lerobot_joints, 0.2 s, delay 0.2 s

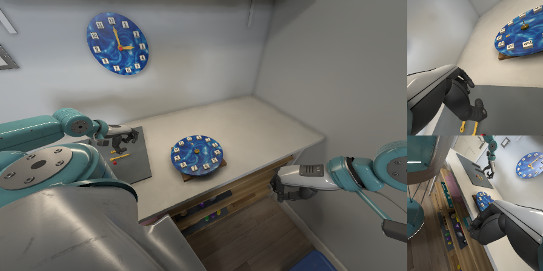R joints 93 21 -80 100 101 -65 -29, 419 39 143, 0 0 -100, -26 97 0, 0, tips 11 42 121, 22 48 125, 3 51 126. L joints 99 147 -103 128 77 -42 11, 200 573 85, 0 -1 -100, -90 -43 0, 20, tips 17 -22 106, 17 -72 108, 7 -43 74. Torso joints 241. Base. Head 47 41. Camera 153 61 503, 52 55 -66, 73 -68 0
{"right_j1.pos": 92.6, "right_j2.pos": 20.8, "right_j3.pos": -80.2, "right_j4.pos": 100.0, "right_j5.pos": 100.9, "right_j6.pos": -65.4, "right_j7.pos": -29.3, "right_grip.pos": 0, "right_thumb_x.pos": 11.1, "right_thumb_y.pos": 42.5, "right_thumb_z.pos": 121.3, "right_index_x.pos": 22.0, "right_index_y.pos": 48.1, "right_index_z.pos": 125.0, "right_middle_x.pos": 3.4, "right_middle_y.pos": 50.9, "right_middle_z.pos": 125.6, "left_j1.pos": 98.5, "left_j2.pos": 146.6, "left_j3.pos": -102.5, "left_j4.pos": 127.8, "left_j5.pos": 76.7, "left_j6.pos": -41.5, "left_j7.pos": 10.7, "left_grip.pos": 21, "left_thumb_x.pos": 16.7, "left_thumb_y.pos": -22.2, "left_thumb_z.pos": 106.5, "left_index_x.pos": 16.9, "left_index_y.pos": -72.0, "left_index_z.pos": 108.0, "left_middle_x.pos": 6.6, "left_middle_y.pos": -43.4, "left_middle_z.pos": 74.5, "t1.pos": 240.6, "forward.pos": 0.0, "left.pos": 0.0, "turn_left.pos": 0.0, "pan.pos": 46.9, "tilt.pos": 41.0}

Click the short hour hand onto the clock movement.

{"right_j1.pos": 92.6, "right_j2.pos": 20.7, "right_j3.pos": -80.2, "right_j4.pos": 100.0, "right_j5.pos": 100.9, "right_j6.pos": -65.4, "right_j7.pos": -29.3, "right_grip.pos": 0, "right_thumb_x.pos": 10.4, "right_thumb_y.pos": 42.5, "right_thumb_z.pos": 121.4, "right_index_x.pos": 21.7, "right_index_y.pos": 47.0, "right_index_z.pos": 124.9, "right_middle_x.pos": 3.0, "right_middle_y.pos": 50.0, "right_middle_z.pos": 125.5, "left_j1.pos": 98.2, "left_j2.pos": 145.4, "left_j3.pos": -103.8, "left_j4.pos": 121.4, "left_j5.pos": 54.6, "left_j6.pos": -49.3, "left_j7.pos": 51.9, "left_grip.pos": 22, "left_thumb_x.pos": 16.8, "left_thumb_y.pos": -21.8, "left_thumb_z.pos": 106.3, "left_index_x.pos": 16.9, "left_index_y.pos": -72.4, "left_index_z.pos": 107.8, "left_middle_x.pos": 6.6, "left_middle_y.pos": -43.4, "left_middle_z.pos": 74.6, "t1.pos": 240.3, "forward.pos": 0.0, "left.pos": 0.0, "turn_left.pos": 0.0, "pan.pos": 46.9, "tilt.pos": 41.0}
